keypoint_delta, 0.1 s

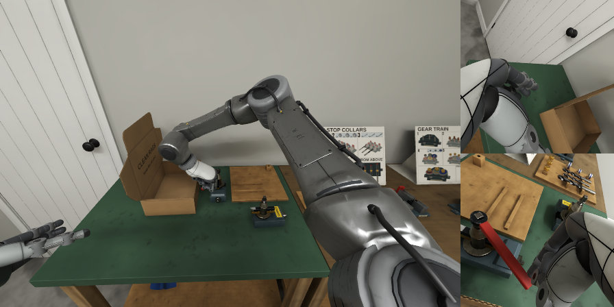R -96 459 545, -10 97 21, 99 12 -7, 0, tips 23 48 87, 20 46 130, 6 47 81, -11 43 71. L -340 314 237, 46 29 84, 86 -37 -34, 104, tips 9 10 133, 25 -112 135, 6 -113 135, -11 -113 131. Base. Camera 571, 0 48 87, 100 0 0

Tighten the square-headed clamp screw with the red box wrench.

R491501504496499500495500500t500500500i501494498m500500500r500500501 L500500500 B500500500
